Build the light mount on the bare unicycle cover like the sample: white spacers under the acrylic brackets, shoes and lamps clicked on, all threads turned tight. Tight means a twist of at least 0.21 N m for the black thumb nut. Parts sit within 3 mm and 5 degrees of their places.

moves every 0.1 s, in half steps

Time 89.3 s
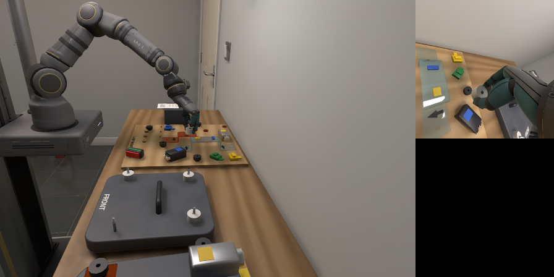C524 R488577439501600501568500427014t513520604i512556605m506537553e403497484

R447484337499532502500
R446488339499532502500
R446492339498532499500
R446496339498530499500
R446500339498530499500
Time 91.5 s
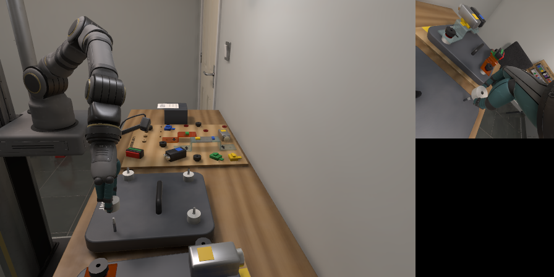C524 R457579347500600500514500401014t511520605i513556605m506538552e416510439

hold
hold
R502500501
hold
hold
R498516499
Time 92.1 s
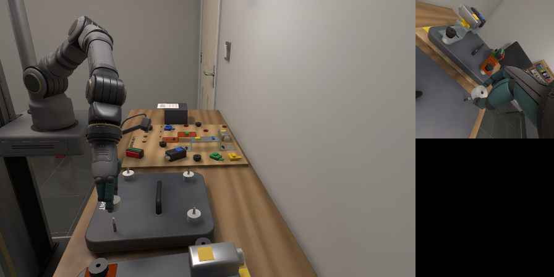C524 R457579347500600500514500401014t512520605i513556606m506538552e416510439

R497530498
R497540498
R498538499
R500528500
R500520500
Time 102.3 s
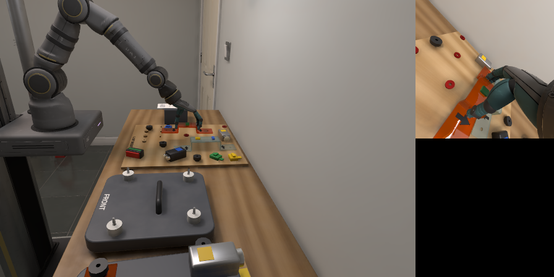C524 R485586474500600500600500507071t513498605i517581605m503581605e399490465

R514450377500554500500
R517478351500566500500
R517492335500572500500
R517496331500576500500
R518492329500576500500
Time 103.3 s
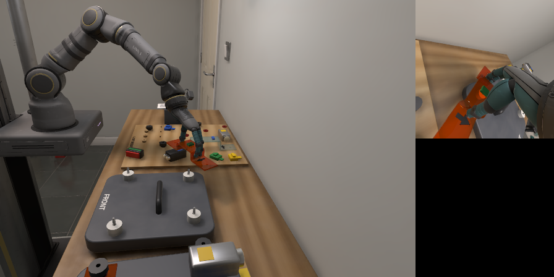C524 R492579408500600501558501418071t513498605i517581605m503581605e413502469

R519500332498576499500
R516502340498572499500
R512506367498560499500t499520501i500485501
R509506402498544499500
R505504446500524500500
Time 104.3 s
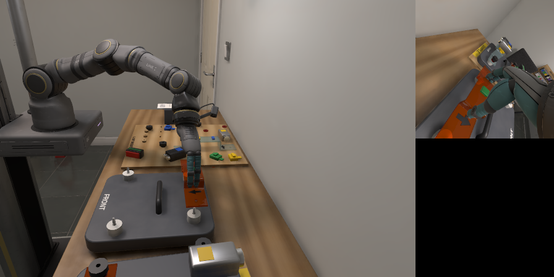C524 R495580377500600500514500401071t512498605i518581605m503581605e427524451

hold
R499506502500502500500
R497512501
R497516501
R497516501500502500500
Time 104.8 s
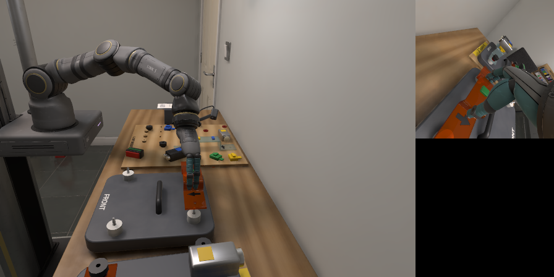C524 R495582377500600500513500401071t513497605i518581605m503581605e427525452

R499510502
hold
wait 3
R498504499
R498508499500498500500
R498514499
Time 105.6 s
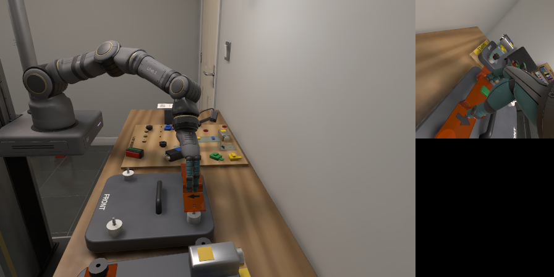C524 R494584378500600500513500401071t513497605i518581605m503581605e427525452

R500512500
R500510500
hold
hold
hold
hold
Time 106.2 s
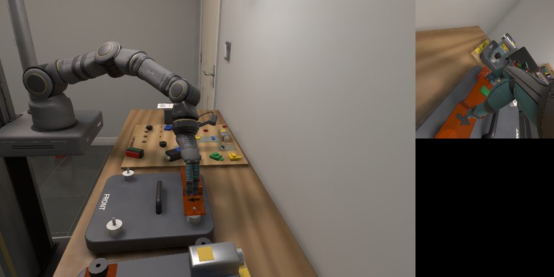C524 R494586378500600500514500401071t513497605i518581605m503581605e428526452

R500506500
R500514500
R500518500
R500514500
R500508500
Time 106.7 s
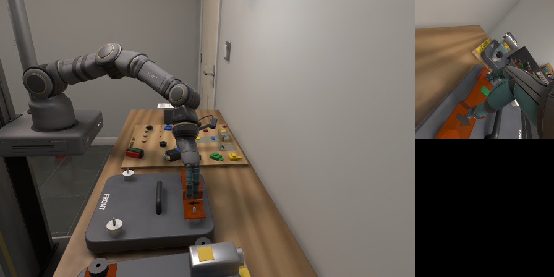C524 R494589378500600500514500401071t513497605i518581605m503581605e428527452

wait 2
Rt501515501i499489501m500494500
R500498500t500505501i500496501m500498500
Rt500499500i500501500m500501500
R500494500t500499500i500501500
R500468500t500499500i500502500m500502500
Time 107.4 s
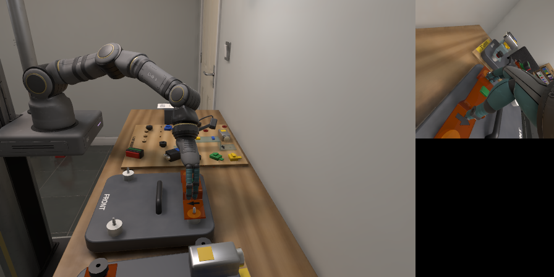C524 R494589378500600500514500401075t513495604i518582605m503583605e428527452

R500442500t500499500i500502500m500503500
R498442499t500497500i500505500m500504500
R498464499
Ri500502500
hold
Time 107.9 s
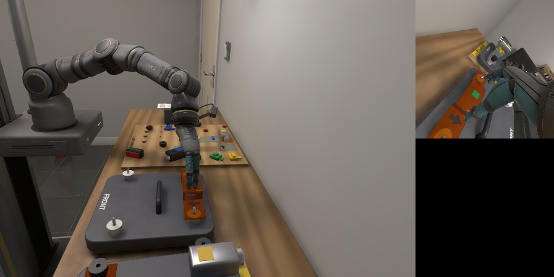C524 R494580378500600500514500401080t513492604i518588605m503587605e427524452

R500498500
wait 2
R503488523t500504500i500497500m500497500
R507478550t500507500i500492500m500491500
R511478595t500506500i500490500m500495500e496476573
R514490631t500506500i500495500m500495500
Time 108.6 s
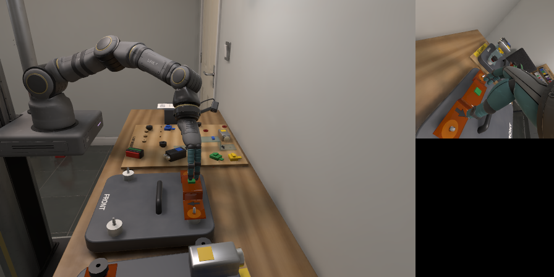C524 R495578382500600500513500401072t513497604i518581605m503581605e426521457

R519496659500498500500m500499500
R519500671t500510501i500495501m500496500
R518502673t500502500i500499500m500499500
R518508673t500508500i500495500m500497500
R518518673502498501500t500498499i500501499
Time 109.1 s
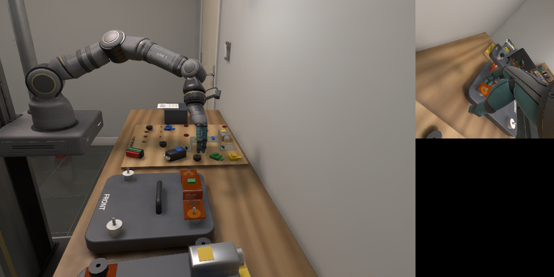C524 R498578415501600499514499401059t513505605i518576606m503578605e422518478

R518526673t500497500i500501500
R519532671t500496500
R518534664
R515536637
R511534600500498500500
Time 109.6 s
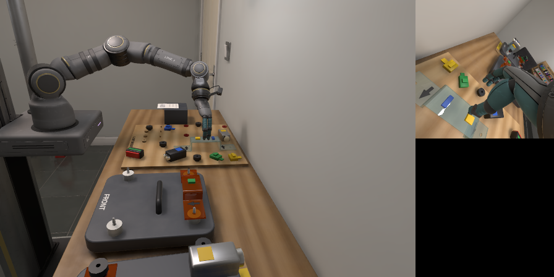C524 R503584453500600500515500401061t513503604i518576605m503576605e419524491

R505524556
R502512524
hold
R500500500502500501500
hold
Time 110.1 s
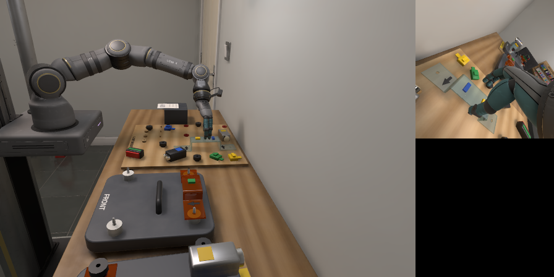C524 R503587460500600500516500401061t513503604i518576605m503576605e419526493

hold
hold
R499524497t500504500i500496500m500496500
R499548497t500505500i500497500m500498500e502526508
R497562496t500502500i500499500m500498500
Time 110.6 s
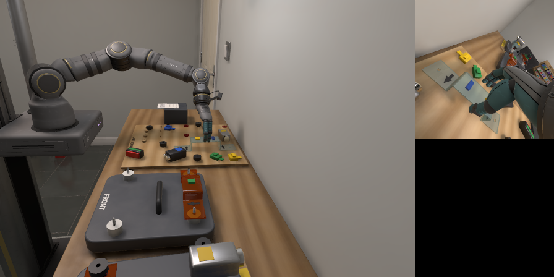C524 R503592460500600500516500401055t513506604i518574605m504574605e420528493

R499554497t500503500i500499500m500499500
R499536497t500510500i500494500m500496500
Rt500503500i500499500m500499500
Rt500498500
R500500500i500502500
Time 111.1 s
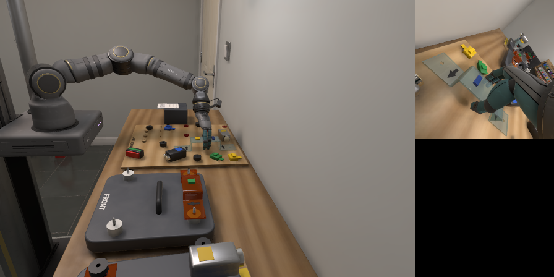C524 R503598460500600500516500401049t513510605i518572606m504572605e420532494

hold
hold
Rt500505500i500496500m500495500
Rt500505500
Rt500505500i500496500m500495500
Rt500504500i500496500m500495500
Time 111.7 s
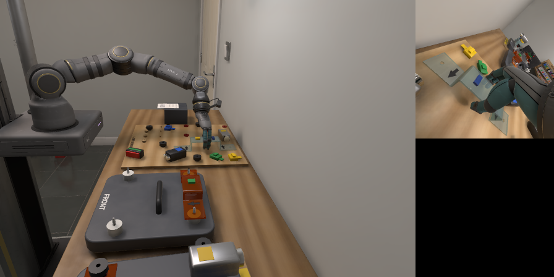C524 R503598460500600500516500401044t513511605i518569606m504568605e420532494

Rt500504500i500495500m500495500
Rt500504500i500495500m500495500
Rt500504500i500495500m500495500
Rt500504500i500494500m500495500
Rt500504500i500494500m500495500
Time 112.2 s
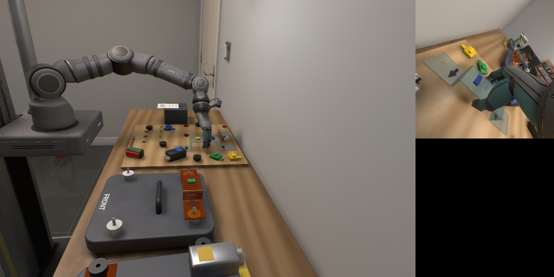C524 R503598460500600500516500401032t513517605i518561606m504560605e420532494

Rt500504500i500494500m500495500
Rt500499500i500500499m500495500
Rm500495500
Rm500495500
Ri500501500m500495500
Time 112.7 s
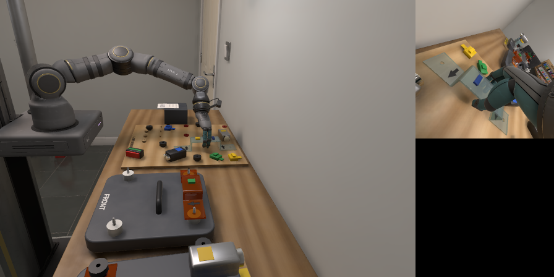C524 R503598460500600500516500401028t513516605i518560605m504553605e420532494

Rm500495500
Rt500506499i500499500m500500499
Rt501514497i500494499m500498498
Rt501521495i500489498m500496498
R501494498i500489497m500494497
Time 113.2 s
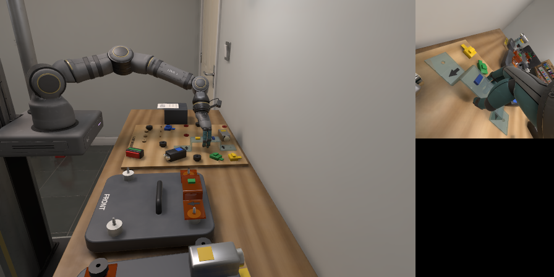C524 R503598460500600500516500401021t513521604i518559605m504551605e420532494

R501488498i499489497m500493497
R499466497i499490498
R497436496500498500500m500495499
R490424481500490500500
R474438453500476500500
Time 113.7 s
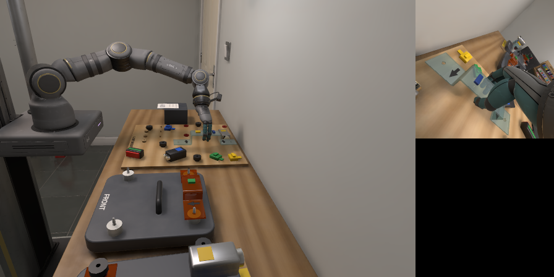C524 R503590460500600500517500402019t513522603i517558604m503550604e419527494

R454460415500458500500
R434474381500442500500
R421478359500430500500
R412482350500426500500
R412484354500426500500
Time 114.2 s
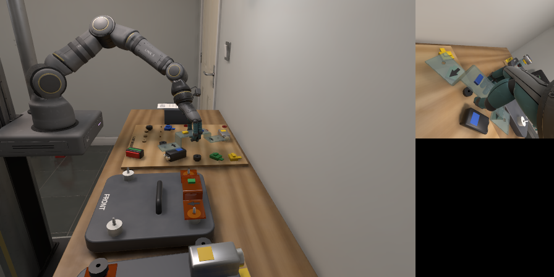C524 R490583437500600501554501416019t513522603i517558604m503550604e409505487

R418484365500430500500
R428482375500436500500e439426342
R435480383498440499500e438450353
R440482391498444499500e441470371
R441484392497446501500e447484386
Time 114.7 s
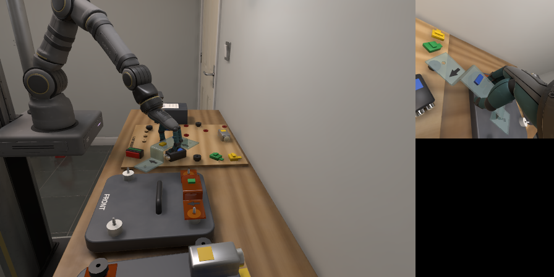C524 R475581411500600501586501449019t513522603i517558604m503550604e397489456

R436488384498442499500e457498396
R432490372498436499500
R424494361499430497500
R421500355499428497500
R429504373501436498500
